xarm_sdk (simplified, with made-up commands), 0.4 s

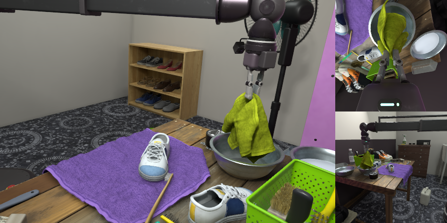R 1062 -440 206, 0 0 -100, 97 25 0, 7. Camera 802 -1044 368, 9 94 -33, 100 -7 6
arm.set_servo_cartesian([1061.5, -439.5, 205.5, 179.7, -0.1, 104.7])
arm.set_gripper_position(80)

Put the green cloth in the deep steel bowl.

arm.set_servo_cartesian([1061.5, -439.6, 171.7, 179.7, -0.1, 104.7])
